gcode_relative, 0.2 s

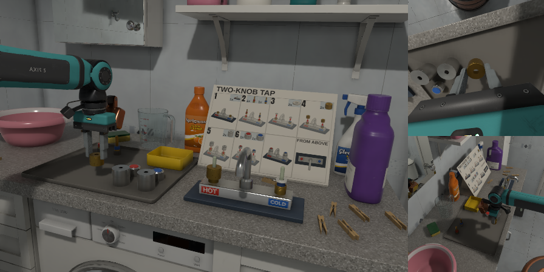R 598 -1 83, 0 0 -100, -9 100 0, 39. Camera -70 -622 381, 89 38 -26, 40 -91 4

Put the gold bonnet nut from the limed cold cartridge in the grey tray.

G91 G1 X0.1 Y-0.1 Z-21.9 A0.0 B0.0 C0.0 S29.0
